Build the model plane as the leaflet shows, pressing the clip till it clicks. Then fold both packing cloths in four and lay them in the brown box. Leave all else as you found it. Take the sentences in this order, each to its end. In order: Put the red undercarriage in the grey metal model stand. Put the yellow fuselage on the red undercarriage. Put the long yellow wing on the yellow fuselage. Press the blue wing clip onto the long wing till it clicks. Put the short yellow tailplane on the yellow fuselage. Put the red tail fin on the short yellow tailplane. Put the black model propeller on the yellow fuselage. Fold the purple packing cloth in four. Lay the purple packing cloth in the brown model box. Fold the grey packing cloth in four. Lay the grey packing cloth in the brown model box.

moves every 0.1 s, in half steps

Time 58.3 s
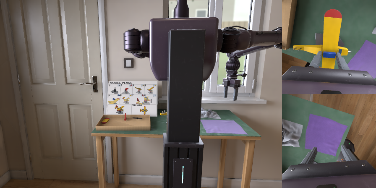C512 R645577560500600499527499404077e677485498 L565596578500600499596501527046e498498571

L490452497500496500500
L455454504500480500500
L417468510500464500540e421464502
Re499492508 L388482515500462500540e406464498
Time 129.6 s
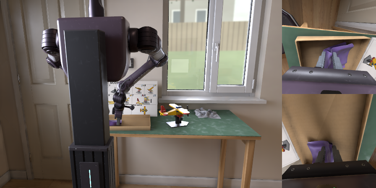C512 R459622574488592537498537407022e527510552 L437623575513592536502463593021e367510559

hold
hold
hold
R500500500
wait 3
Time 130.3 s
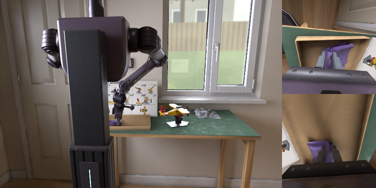C512 R459623574488592537498537407022e527510552 L437623575513592536502463593021e367510559

R499480488494500497500 L499480488496500502500
R498458478488500497500 L498458478489498505500
R500432480484502496500 L496430479485498507500
R503412488479504494508e505452511 L493410489481498508508e493454511
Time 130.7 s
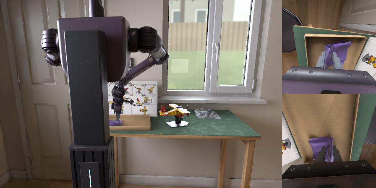C512 R459612571491595528498528404022e529506552 L437611571510595528502471596021e365507559

R513398511477504492500e505438513 L489400513477500510500e497440514
R529396531477504492500e513434507 L484396537477500510500e495436510
R548400539477504494500e526436497 L483400547479502508500e495436508
R562406538479506494500e535440491 L487408547479502508500
